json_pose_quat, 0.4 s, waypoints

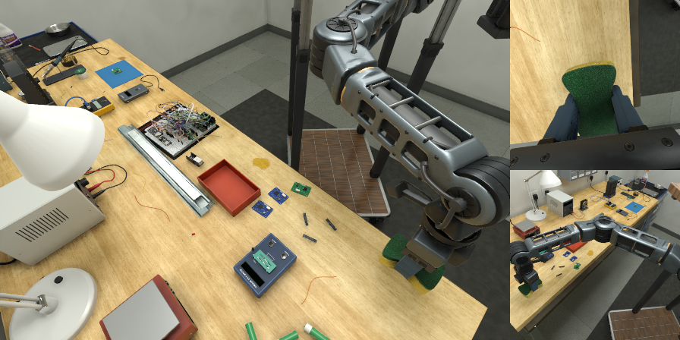R 961 -122 99, 0 -1 -100, -72 70 0, 45. Camera 1158 -374 603, -64 -8 -77, -4 100 -7
{"arm": {"position": [0.961, -0.122, 0.099], "rotation": [0.003, 0.389, -0.921, 0.002], "gripper": 0.045}}

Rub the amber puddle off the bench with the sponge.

{"arm": {"position": [0.956, -0.126, 0.104], "rotation": [0.004, 0.389, -0.921, 0.001], "gripper": 0.044}}
